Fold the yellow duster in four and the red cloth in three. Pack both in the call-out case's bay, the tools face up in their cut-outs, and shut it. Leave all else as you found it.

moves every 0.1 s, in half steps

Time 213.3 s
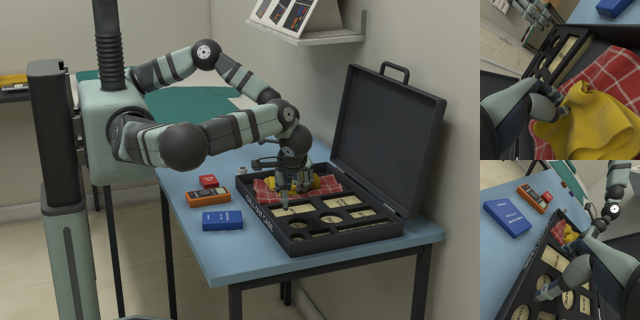C521 R523643559500600500494500600081t512489603i517587605m504589605r490590602e472588499 L537662611503600501469500595002t513468604i518453606m503454605r489457603e475579665

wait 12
L497502501
L498504499
L498506499
L497506498
L497506498m500505497
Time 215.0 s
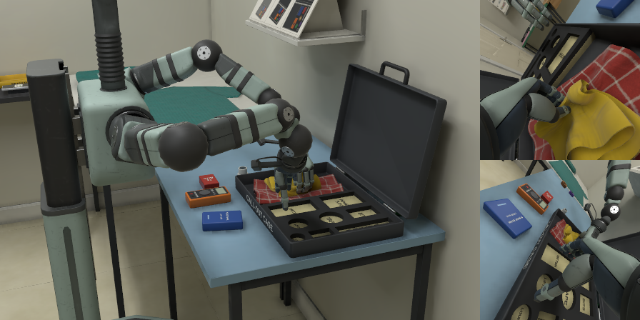C521 R523642559500600500494500600081t512489603i517587605m504589605r490590602e472588499 L537662611504600501469500595002t513468604i518453606m503454605r489457603e475579664

L498508499
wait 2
Lm501505498
hold
L497506501t501487495i499508497m501501499r500498500
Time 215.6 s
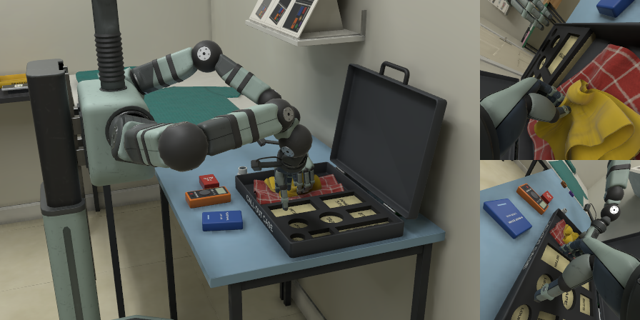C521 R523642559500600500494500600081t512489603i517587605m504589605r490590602e472588499 L537662611504600501469500595002t513468604i518453606m503454605r489457603e475580664

L497506498t500502499i500496499m500491500r500493500
L498506496t500515501i500485500m500486500r500482500
L498506496t500518501i500483500m500486501r500481499
L499504497t500519501i500486500m500489501
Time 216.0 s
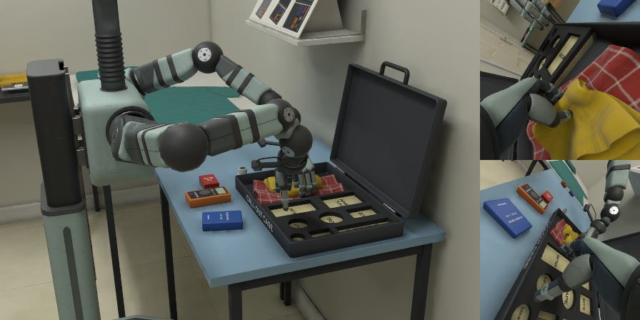C521 R523643559500600500494500600081t512489603i517587605m504589605r490590602e472588499 L538663609504600501469500595026t512478604i517438606m504440605r489439602e475580663

L498502499t501516500i500495500m500494500
L498504499t501513500
L498504499t501510500
L497502498
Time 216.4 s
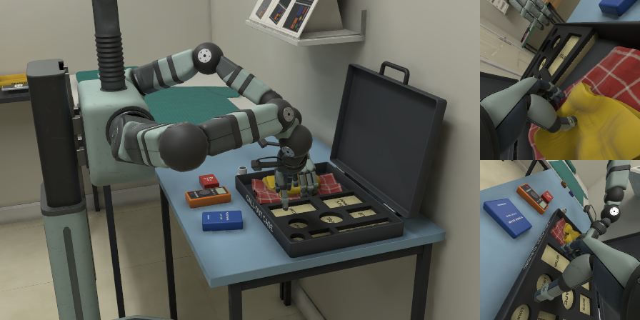C521 R523642559500600500494500600081t512489603i517587605m504589605r490590602e472588499 L538663608504600501469500595041t513490604i517436606m503436605r489436602e476581662

L497502498t501505500
L498502499t501502501
L498502499t501500501
L498502499t501498501
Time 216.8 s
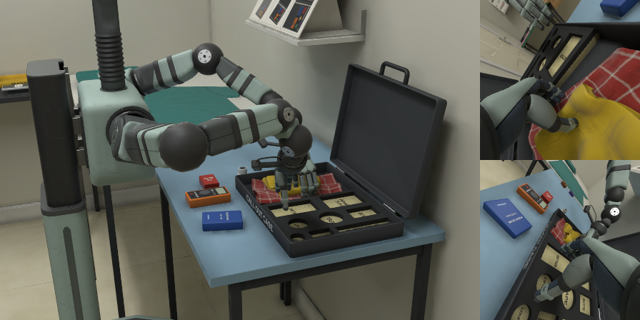C521 R523642559500600500494500600081t512489603i517587605m504589605r490590602e472588499 L538662607503600502469500595044t512492604i517436606m503436605r489436602e476581662

L499504497t501497501
Lt501495500
Lt501494500
Lt501493500
Lt501493500
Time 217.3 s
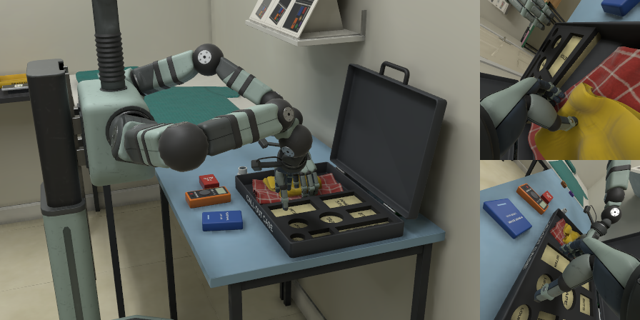C521 R523642559500600500494500600081t512489603i517587605m504589605r490590602e472588499 L539662607503600502469499595041t513489605i517436606m503436605r489436602e476582661

Lt501493500
Lt501493500
hold
Lt500495500
hold
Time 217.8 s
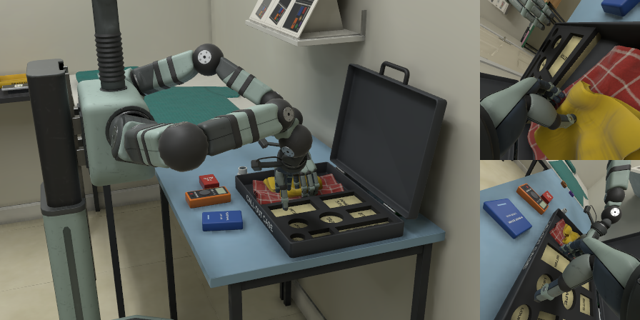C521 R523642559500600500494500600081t512489603i517587605m504589605r490590602e472588499 L539662607503600502469499595036t513484605i517436606m503436605r489436602e476582661

hold
Lt500497499
hold
Lt500498499
Lt500499500
hold
Lt501500500
hold
hold
hold
Lt500500501
Lt500501501
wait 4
Lt501501500
Lt501502500
L496498502
L496492502
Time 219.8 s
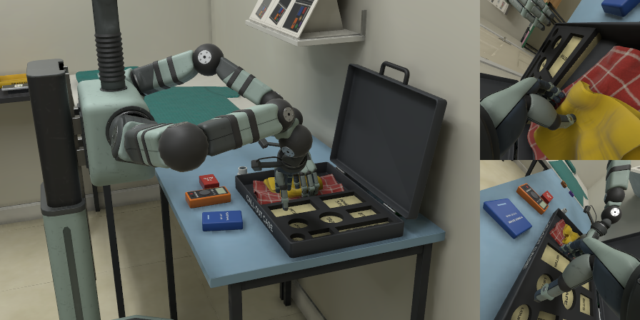C521 R523643559500600500494500600081t512489603i517587605m504589605r490590602e472588499 L539662607503600502469500595037t513485604i517436606m503436605r489436602e476581661

L496482502
L496472502t500501500
L495468504t499500500
L494470506
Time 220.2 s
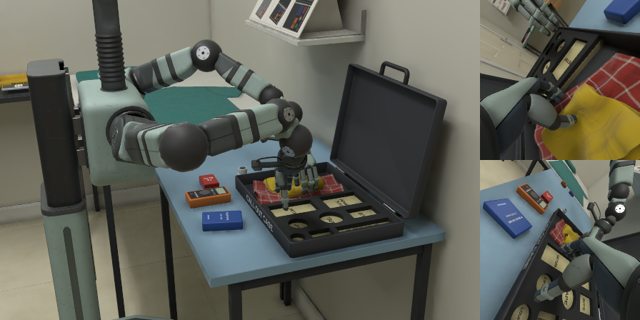C521 R523642559500600500494500600081t512489603i517587605m504589605r490590602e472588499 L538658607503600501469500595038t513486605i517436606m503436605r489436602e475578662

L491472511
L485480517
L483484518
L483488518
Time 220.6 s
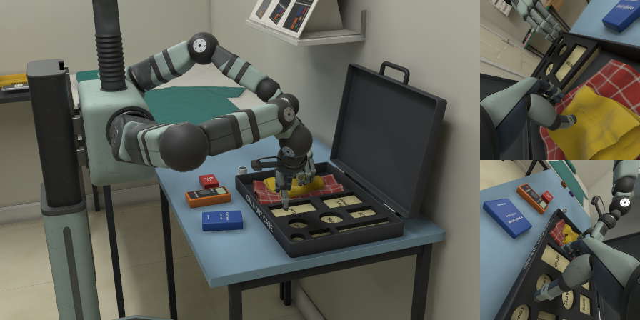C521 R523643559500600500494500600081t512489603i517587605m504589605r490590602e472588499 L536653610503600501469500595038t512486605i517436606m503436605r489436602e472573664

L486492515e497494517
L491496511
L494498506
hold
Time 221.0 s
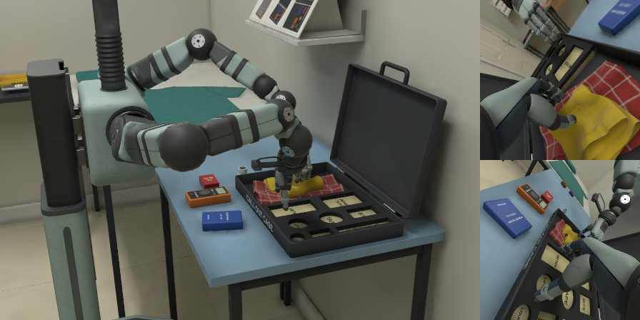C521 R523643559500600500494500600081t512489603i517587605m504589605r490590602e472588499 L534652612503600501469500595038t512486605i517436606m503436605r489436602e471572667

hold
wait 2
L496498502
L495498504
hold
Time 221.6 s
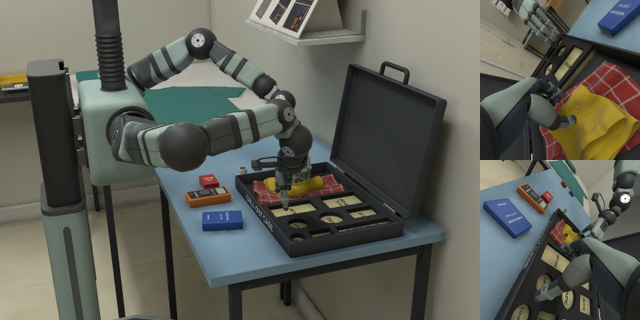C521 R523643559500600500494500600081t512489603i517587605m504589605r490590602e472588499 L534652612503600501469500595038t512486605i517436606m503436605r489436602e471571667

hold
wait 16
L493500500
L488502500
L485502502
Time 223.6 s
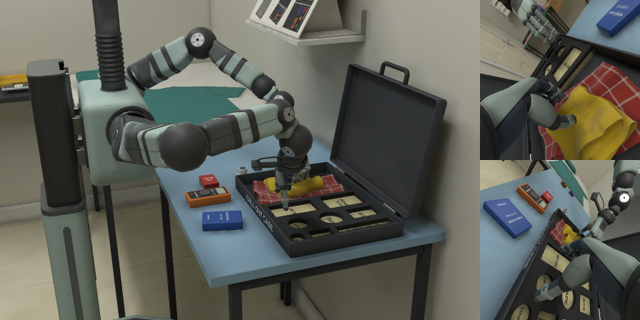C521 R523643559500600500494500600081t512489603i517587605m504589605r490590602e472588499 L533652612503600501469500595038t512486605i517436606m503436605r489436602e471571667

L480504502
L480508502
L481510500
L486512501
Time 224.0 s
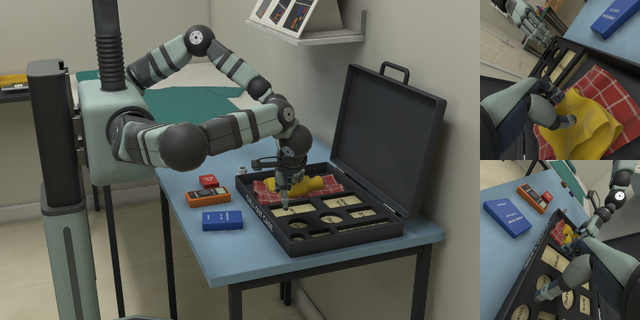C521 R523643559500600500494500600081t512489603i517587605m504589605r490590602e472588499 L529655612503600501469500595038t512486605i517436606m503436605r489436602e470569668

L490516501
L495518501
L497518501
L497518501
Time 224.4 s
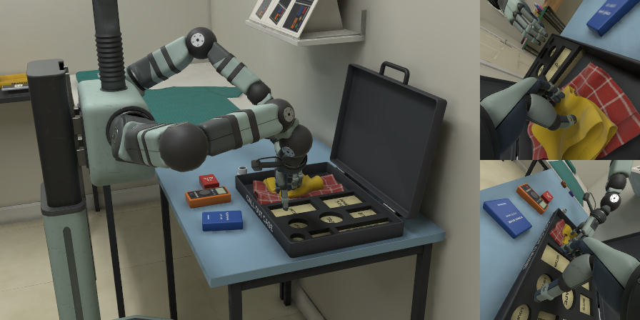C521 R523643559500600500494500600081t512489603i517587605m504589605r490590602e472588499 L528659612503600501469500595038t512486605i517436606m503436605r489436602e471571668

L497520501
L499518502
L499514502
L497514501
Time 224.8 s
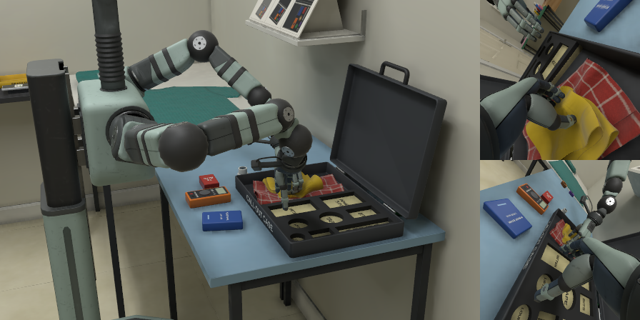C521 R523642559500600500494500600081t512489603i517587605m504589605r490590602e472588499 L529662612504600501469500595037t512486605i517436606m503436605r489436602e472573667

L496512502
Lm500499501
Lt500499500
hold
Lt501499500i501500500
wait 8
L496506500t501503500i500496500m499495500r500496500
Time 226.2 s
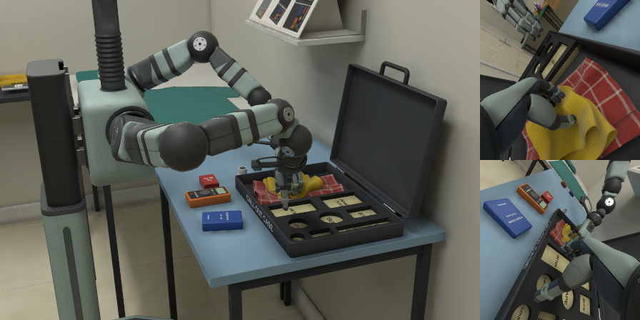C521 R523642559500600500494500600081t512489603i517587605m504589605r490590602e472588499 L529662612504600501469500595037t513486604i518436605m504436605r489436602e472574667

L497506498t501508500i500492500m499490500r500492500
L498506496t501513499i500487499m499485499r500490500
Lt501517499i500483499m500482499r500489500
L497506498t500518499i501483499m500484499
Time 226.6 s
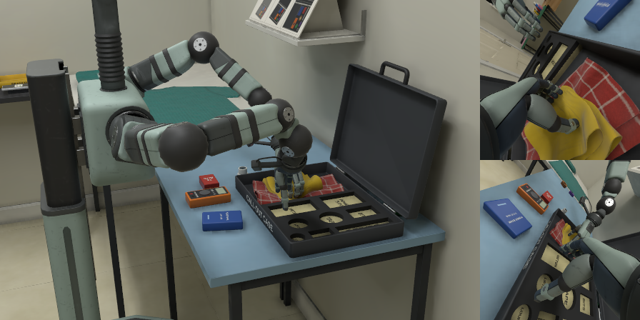C521 R523643559500600500494500600081t512489603i517587605m504589605r490590602e472588499 L529663611504600501469500595063t513496604i518422605m503419605r489423602e473574667

L497504498t500515499i501488499m501493500
L498504499t500510499i500497500m501503501
L498502499t501505499i499505501m500506501
L498502499t501501500i499507501m500505501
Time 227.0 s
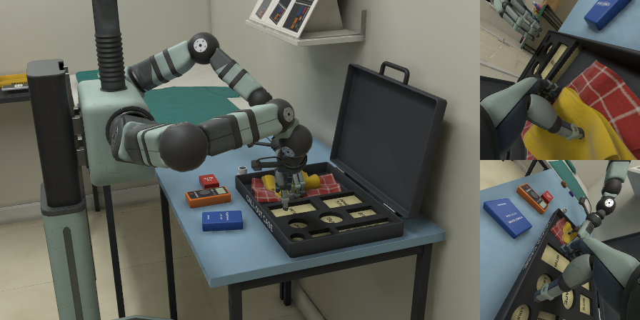C521 R523643559500600500494500600081t512489603i517587605m504589605r490590602e472588499 L529663611503600502469499595077t513508603i518417605m503419605r489421602e473574666

L498502499t501499500m500503500
L497502498t500497501
L498502496t500495501
Lt500493501
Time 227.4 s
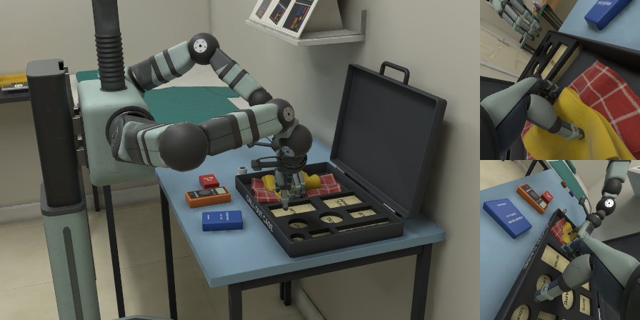C521 R523642559500600500494500600081t512489603i517587605m504589605r490590602e472588499 L529663610503600502469499595074t512508603i517421605m503421605r489421602e473575665

Lt501492501
Lt501492501
Lt501492501
hold
Lt501493501
Lt500492501
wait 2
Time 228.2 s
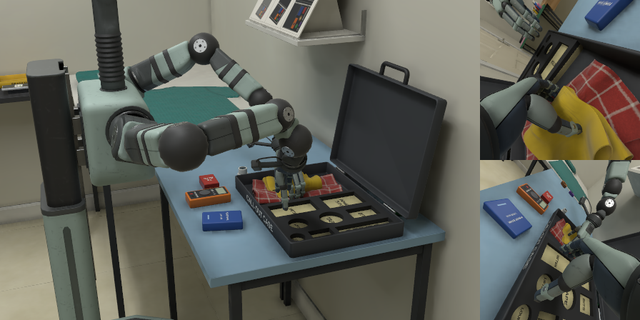C521 R523642559500600500494500600081t512489603i517587605m504589605r490590602e472588499 L529663610503600502469499595067t512501604i517421605m503421605r489421602e473574665

Lt501493501
Lt501493501
Lt501493501
Lt501493501
hold
hold
hold
hold
hold
hold
Lt501495500
hold
hold
hold
hold
hold
Lt501496501
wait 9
Lt501496500
hold
hold
hold
hold
Lt501497501
hold
hold
hold
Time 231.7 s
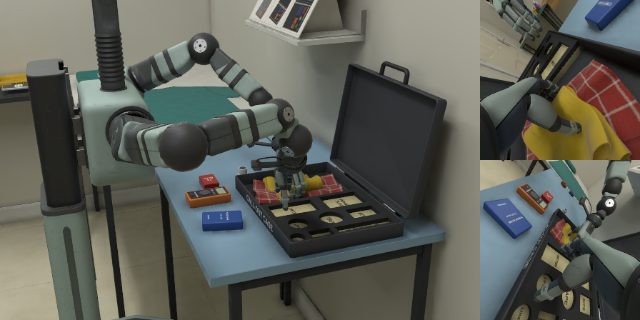C521 R523642559500600500494500600081t512489603i517587605m504589605r490590602e472588499 L529663610503600502469499595066t513500604i517421605m503421605r489421602e473574665

hold
hold
hold
hold
hold
hold
hold
hold
Lt501497500
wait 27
Lt502497501
hold
hold
hold
hold
hold
hold
Lt501497500
hold
hold
hold
hold
L497488501
L496470502
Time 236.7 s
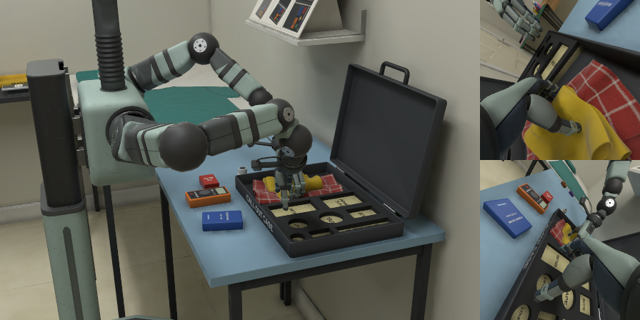C521 R523643559500600500494500600081t512489603i517587605m504589605r490590602e472588499 L529662610503600502469499595065t513499605i517421605m503421605r489421602e473574665

L497448505t500499500
L494434510t499502500
L487434525
L483442541
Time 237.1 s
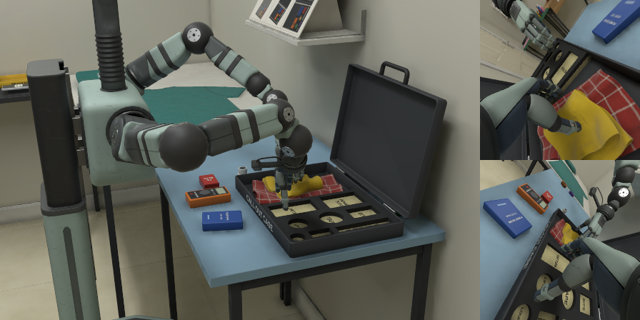C521 R523642559500600500494500600081t512489603i517587605m504589605r490590602e472588499 L528650612503600502469500595066t513499605i517421605m503421605r489421602e468566668

L482454554
L479466562
L475474565500496500500
L474480563499494502500
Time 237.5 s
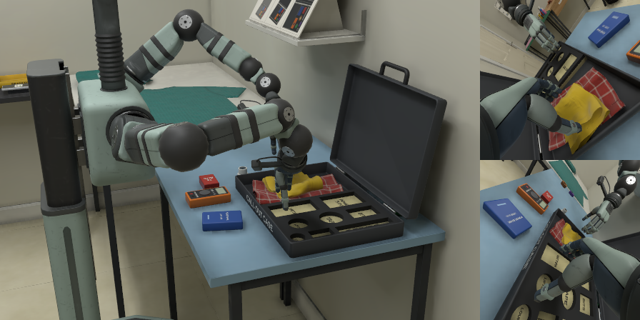C521 R523643559500600500494500600081t512489603i517587605m504589605r490590602e472588499 L524642625503600501468500595066t513500605i517421605m503421605r489421602e461558676

L474482566499492502500
L473484568499490502500
L472488570500486500500
L473490568502486501500
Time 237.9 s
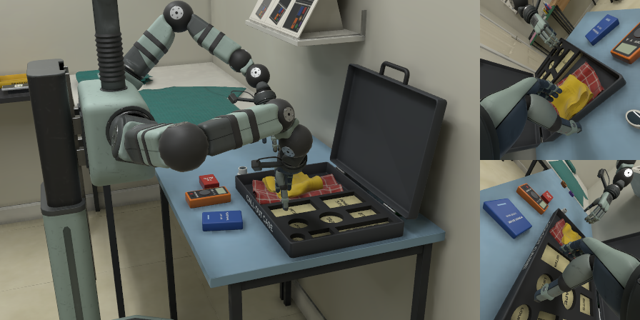C521 R523643559500600500494500600081t512489603i517587605m504589605r490590602e472588499 L519638640503600501460500592066t513500605i517421605m503421605r489421602e453553685

R497498501 L473490568501484503500e465488542
L472492567499484502500
L472494567499484502500
L473496565499482502500
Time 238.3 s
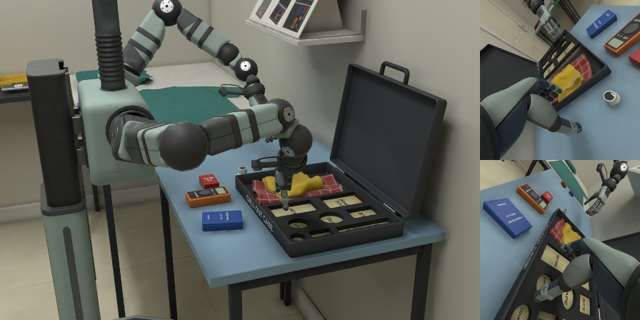C521 R523642559500600500494500600081t512489603i517587605m504589605r490590602e472587499 L513637655501600501449500586066t513500605i517421605m503421605r489421602e444550694

L476496560499484502500
L477496554499486502500
L483498541499488502500
L488500528502492501500
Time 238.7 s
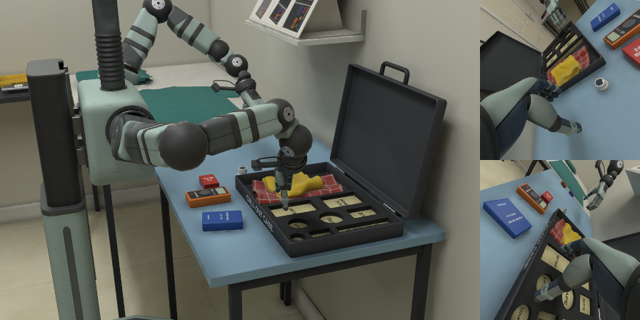C521 R523642559500600500494500600081t512489603i517587605m504589605r490590602e472588499 L508636666500600500440500580066t513500605i517421605m503421605r489421602e437549700

hold
L496498502
hold
hold
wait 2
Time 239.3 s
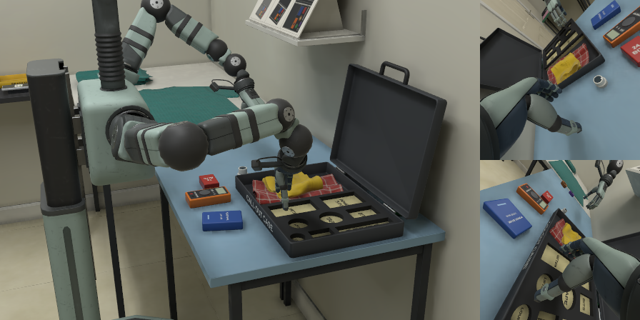C521 R523642559500600500494500600081t512489603i517587605m504589605r490590602e472587499 L508636668500600501439499579066t513500605i517421605m503421605r489421602e436549700

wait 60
L498500503
R497498505 L496500507 B500499499
R497498510 L494498510498498499500 B500497497
R496498514 L490498513 B501496496
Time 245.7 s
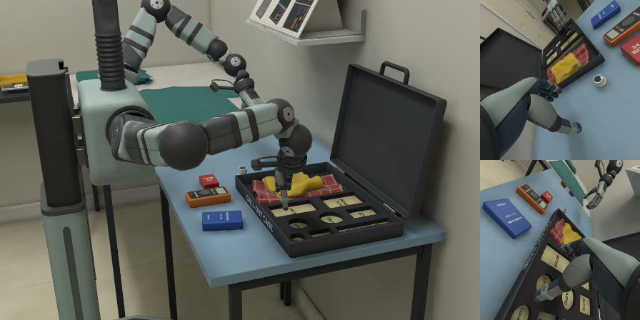C521 R523642559500600500494500600081t512489603i517587605m504589605r490590602e472587499 L508636668500600500438500579066t513500605i517421605m503421605r489421602e436549700

R496498519500498500500 L488500516500498500500 B501495495
R497500524 L487500522 B501493494
R497500528500498500500 L484498527500496500500 B501491492
R496498530501496498500 L482498531 B501490491
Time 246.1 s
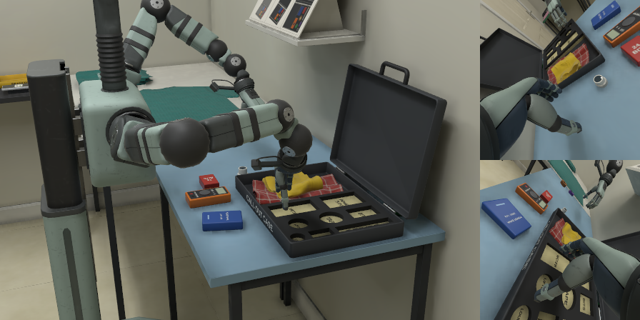C521 R523643559500600500495500600081t512489603i517587605m504589605r490590602e473585496 L508636668500600500438500579066t513500605i517421605m503421605r489421602e436549699

R494498534501496498500 L480500533500496500500 B501490490
R494498538500496500500 L477500538500496500500 B502488489
R495498544500496500500 L476500539500496500500 B502487489
R496498546500494500500 L477500542500494500500 B502486488
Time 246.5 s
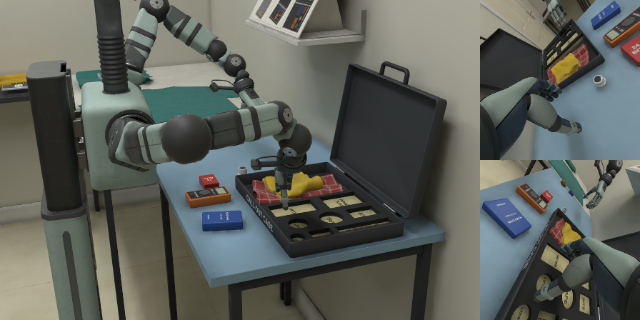C521 R523642559500600500495500600081t512489603i517587605m504589605r490590602e475582493 L508636668500600500439500579066t513500605i517421605m503421605r489421602e436549697

R496498546500494500500 L475498546502494501500 B501486487
R493498547500494500500 L472498546502494501500 B502485486
R493498551501494498500 L471500548500494500500 B502485485
R494498552501496498500 L473500549500494500500 B502484485
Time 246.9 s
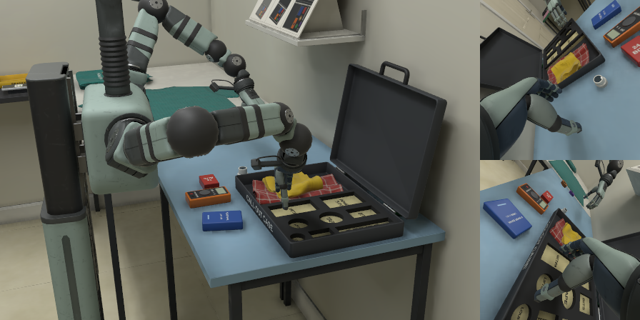C521 R523642559500600500494500600081t512489603i517587605m504589605r490590602e478577489 L508636668500600500438500578066t513500605i517421605m503421605r489421602e435549693

R494500552500496500500 L472500551500496500500 B502484485
R494498552500494500500 L470498550500494500500 B502484485
R494498552500494500500e533494531 L471498548500494500500 B502484485
R494498552501494498500e529496529 L470500550500494500500e478498501 B502484485
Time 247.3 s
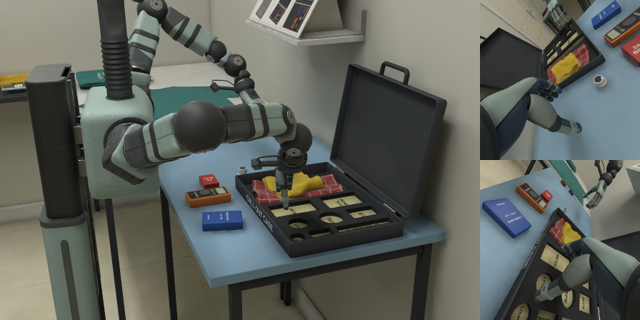C521 R523642559500600499495501600081t512489603i517587605m504589605r490590602e481574485 L508636668500600500438500579066t513500605i517421605m503421605r489421602e435550688

R494500550503494499500 L471500548500494500500e494486483 B502484486
R495498548500494500500 L475498546502496501500e506480474 B502485486
R495498548500494500500 L475500546502496501500e506486478 B502485486
R497500545500496500500 L474500543500494500500e504492486 B501486487
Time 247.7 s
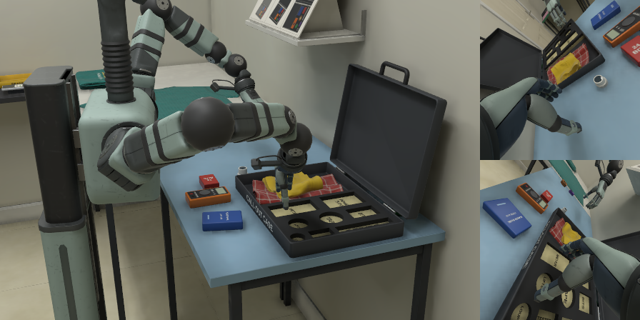C521 R523642559500600500494500600081t512489603i517587605m504589605r490590602e485572483 L508636668500600500439500579066t513500605i517421605m503421605r489421602e440547677

R496498542500496500500 L475500541500494500500e502494492 B501487488
R494498538501496498500 L477498538500496500500e502498497 B502488489
R496498535501496498500 L480500533500496500500e503500499 B502489490
R497500533500496500500 L484500530e502500501 B501490491
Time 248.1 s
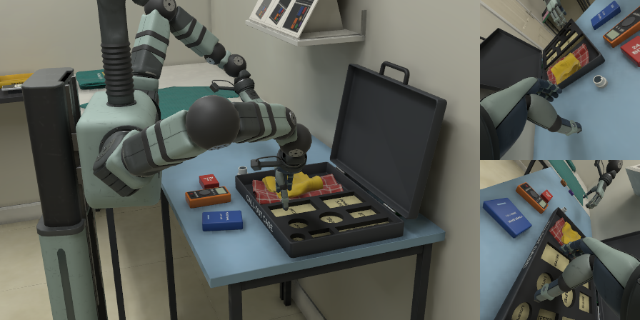C521 R523642559500600500495500600081t512489603i517587605m504589605r490590602e487571481 L508636668500600500438500579066t513500605i517421605m503421605r489421602e444546669

R497500528 L484500527500498500500e502502501 B501491492
R496498523500498500500 L484500523500496500500e500502500 B501492493
R496498519 L487498518e501502503 B501494494
R498498515500498500500 L492498514 B500496496
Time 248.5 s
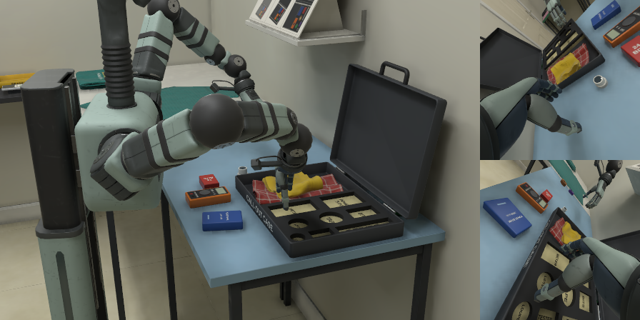C521 R523642559500600500495500600081t512489603i517587605m504589605r490590602e488570480 L508636668500600500438500579066t513500605i517421605m503421605r489421602e446546665

R498500511 L494500510 B500497497
R497500505
hold
L498498499
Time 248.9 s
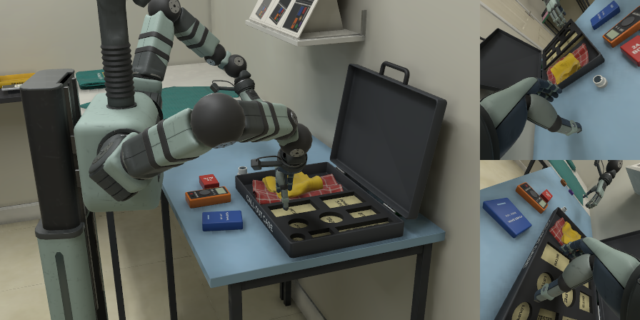C521 R523642559500600500495500600081t512489603i517587605m504589605r490590602e489570480 L508636668500600500439500579066t513500605i517421605m503421605r489421602e447546665

hold
hold
hold
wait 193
R484500511500496500500t500506502i500499501m500499500r500498500
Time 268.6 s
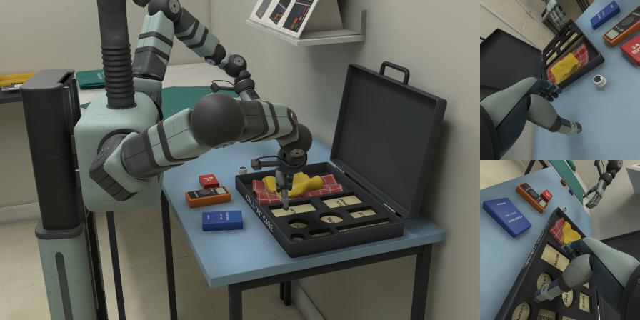C521 R523642559500600500495500600081t512489603i517587605m504589605r490590602e489570480 L508636668500600500439500579066t513500605i517421605m503421605r489421602e447546665

R470500524500492500500i500496501m500495500r500495500
R455498541499490502500t500505501r500495500
R444498551501488503500i500498500m500496500r500496500
R439502555501488503500t500509502i500496501m500499500
